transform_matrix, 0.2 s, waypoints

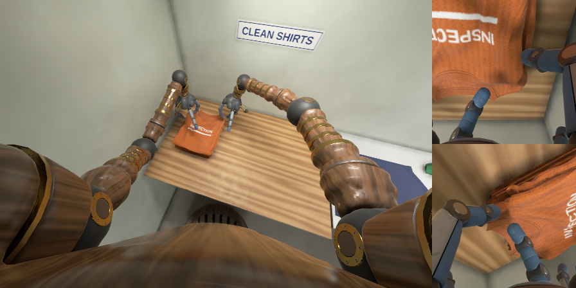R 809 -2 921, -13 32 -94, -11 94 33, 22, tips 0 -21 179, 146 0 157, 0 21 179, -146 0 158. L 769 256 961, 1 0 -100, -53 85 0, 70, tips 0 45 179, 146 0 158, 0 -44 178, -146 0 157. Base. Head 5 60. Camera 106 7 1734, 49 4 -87, 9 -100 0
right matrix: -0.985 -0.114 -0.126 0.809 -0.149 0.937 0.317 -0.002 0.082 0.331 -0.940 0.921; gripper: 0.022; thumb: 0.000 -0.021 0.179; index: 0.146 0.000 0.157; middle: 0.000 0.021 0.179; ring: -0.146 0.000 0.158
left matrix: -0.848 -0.530 0.005 0.769 -0.530 0.848 0.001 0.256 -0.005 -0.002 -1.000 0.961; gripper: 0.070; thumb: 0.000 0.045 0.179; index: 0.146 0.000 0.158; middle: 0.000 -0.044 0.178; ring: -0.146 0.000 0.157
base: 0.000 0.000 0.000
head: 0.086 1.047

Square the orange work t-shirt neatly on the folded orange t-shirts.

right matrix: -0.985 -0.113 -0.129 0.810 -0.149 0.936 0.318 -0.007 0.085 0.333 -0.939 0.934; index: 0.146 0.000 0.158
left matrix: -0.848 -0.530 0.006 0.769 -0.530 0.848 0.002 0.256 -0.006 -0.001 -1.000 0.961; middle: 0.000 -0.045 0.178; ring: -0.146 0.000 0.158
